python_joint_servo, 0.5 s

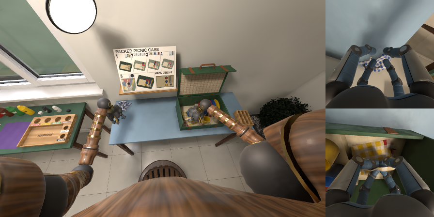R joints -94 -48 66 105 45 -72 -18, 549 -335 84, 16 13 -98, 65 73 20, 5, tips 0 -14 173, 10 -3 172, -2 11 172, -10 1 171. L joints 77 24 -85 104 22 -95 -8, 616 321 136, 18 -1 -98, -92 37 -17, 36, tips 0 28 179, 28 0 179, 0 -28 179, -28 0 179. Torso joints 555. Base. Camera 105 -10 1006, 53 -7 -84, -13 -99 0
right.servo_j([-1.635, -0.830, 1.155, 1.834, 0.780, -1.254, -0.306])
right.gripper.move(0.005)
right.move_thumb(0.000, -0.014, 0.173)
right.move_index(0.010, -0.003, 0.172)
right.move_middle(-0.002, 0.011, 0.172)
right.move_ring(-0.010, 0.001, 0.171)
left.servo_j([1.336, 0.411, -1.475, 1.818, 0.392, -1.658, -0.132])
left.gripper.move(0.036)
left.move_thumb(0.000, 0.028, 0.179)
left.move_index(0.028, 0.000, 0.179)
left.move_middle(0.000, -0.028, 0.179)
left.move_ring(-0.028, 0.000, 0.179)
torso.move(0.555)
base.move(0.000, 0.000, 0.000)

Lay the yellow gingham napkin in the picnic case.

right.servo_j([-1.630, -0.838, 1.114, 1.802, 0.748, -1.234, -0.341])
right.gripper.move(0.000)
right.move_thumb(0.000, 0.004, 0.160)
right.move_index(-0.017, 0.000, 0.150)
right.move_middle(0.000, -0.016, 0.150)
right.move_ring(0.016, 0.000, 0.152)
left.move_index(0.027, 0.000, 0.179)
